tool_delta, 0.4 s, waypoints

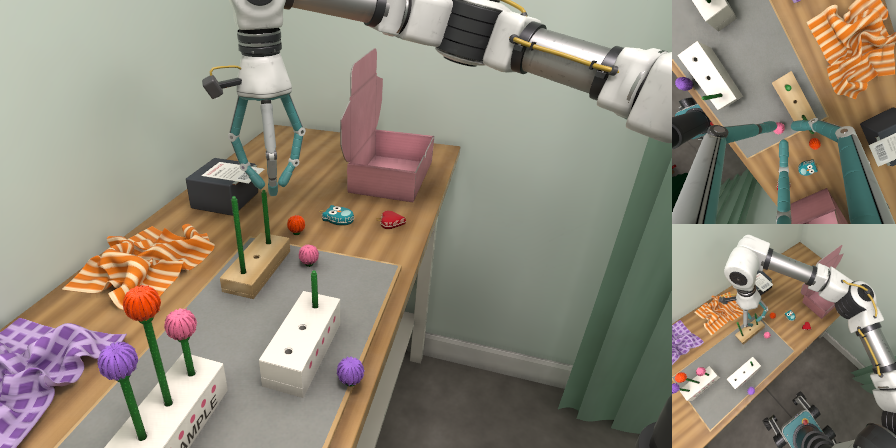R -106 356 724, 0 100 0, -19 0 98, 26, tips 0 -19 199, 17 10 199, -17 9 199. Camera 1362, 0 51 86, 100 1 0

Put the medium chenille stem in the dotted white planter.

R514554513499501500501t500500500i500500500m500500500
